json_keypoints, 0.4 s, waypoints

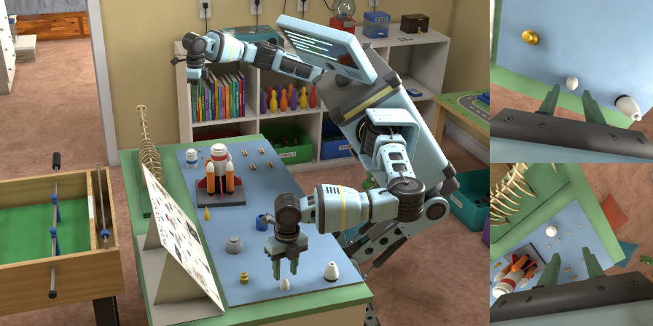R 659 -226 270, 0 0 -100, -18 -98 0, 42. L 431 581 67, 0 0 -100, -93 -37 0, 42. Base. Camera 642 1802 1096, -7 -87 -48, -100 8 0
{"right": {"points": [659.5, -225.6, 389.9, 665.1, -194.9, 269.9, 653.6, -256.2, 269.9]}, "left": {"points": [431.3, 581.0, 187.1, 402.2, 569.3, 67.2, 460.3, 592.1, 67.1]}, "base": [0.0, 0.0, 0.000]}

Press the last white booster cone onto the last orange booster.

{"right": {"points": [659.4, -225.5, 390.0, 664.9, -194.8, 270.0, 653.4, -256.1, 270.0]}, "left": {"points": [431.1, 580.5, 176.3, 402.1, 569.1, 56.3, 460.2, 591.8, 56.3]}, "base": [-0.1, 0.1, 0.000]}
